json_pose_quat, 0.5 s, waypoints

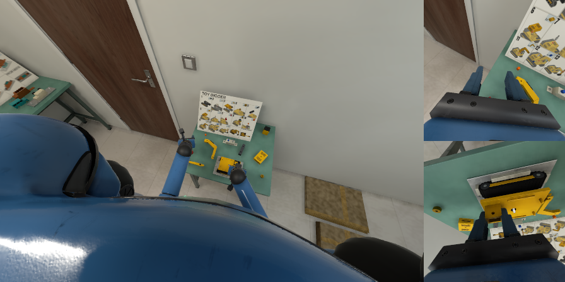R 408 -51 85, 49 0 -87, 1 100 0, 31. L 511 295 136, 71 26 -65, 35 -94 0, 50. Base. Camera 94 18 933, 48 13 -87, 27 -96 0
{"right": {"position": [0.408, -0.051, 0.085], "rotation": [0.256, 0.005, 0.967, 0.000], "gripper": 0.031}, "left": {"position": [0.511, 0.295, 0.136], "rotation": [0.073, -0.894, -0.161, -0.413], "gripper": 0.050}, "base": [0.000, 0.000, 0.000]}

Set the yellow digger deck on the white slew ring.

{"right": {"position": [0.408, -0.051, 0.078], "gripper": 0.021}}
